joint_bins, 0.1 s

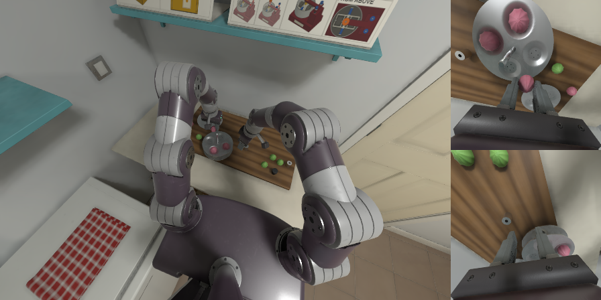R joints -30 24 36 76 13 35 -51, 456 68 134, 8 20 -98, -94 34 -1, 40. L joints 7 32 11 97 1 33 -8, 506 245 149, 13 1 -99, 0 100 1, 32. Torso joints 785. Base. Head 18 57. Camera 9 22 767, 51 16 -84, 30 -95 0

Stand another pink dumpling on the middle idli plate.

128 128 128 128 128 128 128 108 123 129 130 129 127 124 134 83 128 128 128 128 128 128
